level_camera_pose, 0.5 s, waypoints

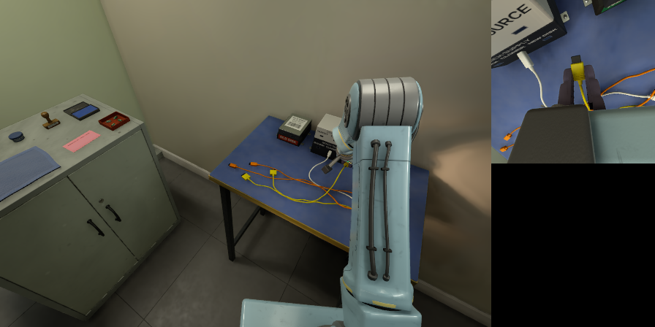R 374 607 604, 32 89 32, 71 -1 -70, 15. Base. Camera 679, 0 71 70, 100 0 0
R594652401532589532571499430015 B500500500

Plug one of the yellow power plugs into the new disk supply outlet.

R590657409525589538584500446000
